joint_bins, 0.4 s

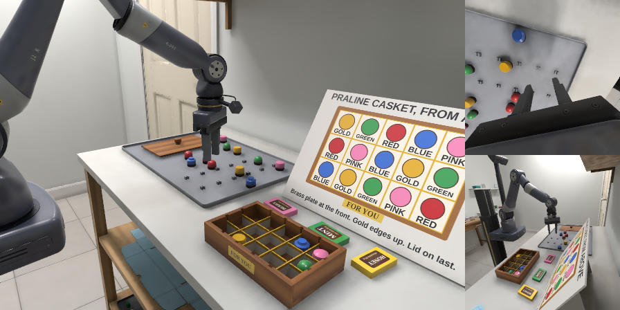R joints 13 41 79 0 60 52, 543 -112 96, 0 0 -100, -91 -42 0, 42. Torso joints 426. Base. Camera 9 -754 393, 65 68 -34, 72 -69 1

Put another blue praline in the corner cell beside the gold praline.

92 134 114 128 134 153 106 128 128 128 128
